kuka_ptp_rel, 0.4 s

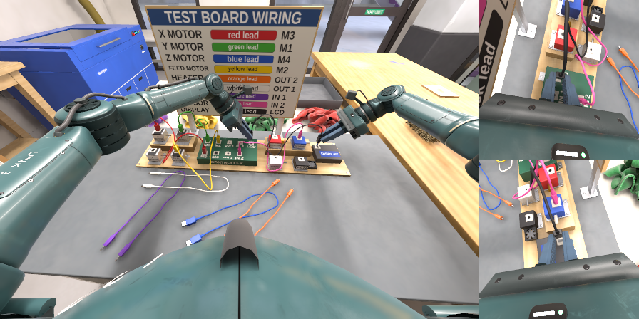R joints 79 46 -86 47 131 -82 -92, 580 -310 80, 3 68 -73, 100 -6 -1, 15. L joints 85 10 -92 49 119 -65 -62, 594 -35 86, -3 -58 -81, -100 6 0, 15. Torso joints 419. Base. Head 0 47. Camera 109 0 466, 68 0 -73, 0 -100 0

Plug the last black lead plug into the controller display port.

R: PTP_REL {A1 -0.43, A2 -0.37, A3 0.06, A4 -0.54, A5 -0.13, A6 0.02, A7 -0.40}
R: GRIP(0.0)
L: PTP_REL {A1 -0.43, A2 -0.22, A3 0.02, A4 -0.35, A5 -0.17, A6 0.22, A7 -0.27}
L: GRIP(0.0)
